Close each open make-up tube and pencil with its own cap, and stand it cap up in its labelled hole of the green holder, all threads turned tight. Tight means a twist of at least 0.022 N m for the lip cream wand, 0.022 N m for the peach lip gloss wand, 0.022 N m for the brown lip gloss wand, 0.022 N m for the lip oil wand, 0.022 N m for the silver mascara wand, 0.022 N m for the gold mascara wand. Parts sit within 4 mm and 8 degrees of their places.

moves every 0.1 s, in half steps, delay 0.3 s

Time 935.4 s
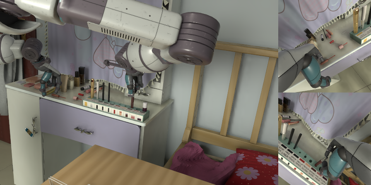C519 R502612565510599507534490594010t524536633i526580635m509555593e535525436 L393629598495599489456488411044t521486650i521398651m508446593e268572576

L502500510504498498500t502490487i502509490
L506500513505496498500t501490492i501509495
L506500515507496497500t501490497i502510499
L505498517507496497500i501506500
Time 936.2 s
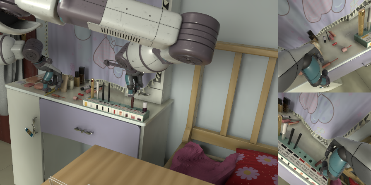C519 R502612565510599507534490594010t524536633i526580635m509555593e535525436 L394628602497600494459494409015t524468633i526417635m508446593e269573575

L504502514505496498500t500497500
L503504512505496498500t500499500
L503508507t500498499i500503499m500500499e503500501
L502512504t500499500i500501500m500499500
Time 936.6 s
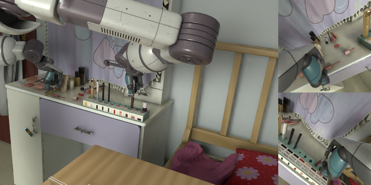C519 R502612565510599507534490594010t524536633i526580635m509555593e535525436 L396628605499600498461497408012t524466633i526421635m508446593e270575575

L501514502i500501500
L499514498t500499500i500499500m500500501
L499512498t500499500
L500508500
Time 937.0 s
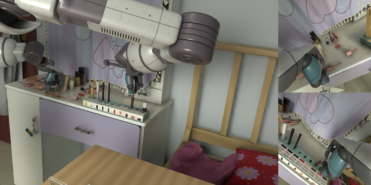C519 R502612565510599507534490594010t524536633i526580635m509555593e535525436 L396630607500600500462499407010t524464633i526422635m508446592e270575575

L500506500
hold
hold
hold
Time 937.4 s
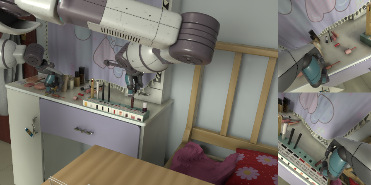C519 R502612565510599507534490594010t524536633i526580635m509555593e535525436 L396632606500600500462499407009t524463633i526421635m508446593e270576574

hold
L501502502
L501506502
L500508500
L500510500
L500510500
L500510500
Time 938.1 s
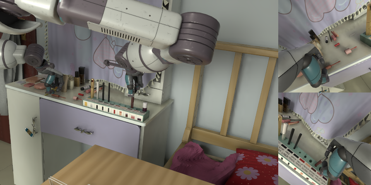C519 R502612565510599507534490594010t524536633i526580635m509555593e535525436 L396633607500600500462500407009t524463633i526421635m508446593e270576574

L500510500
L500510500
L500510500
L499508498
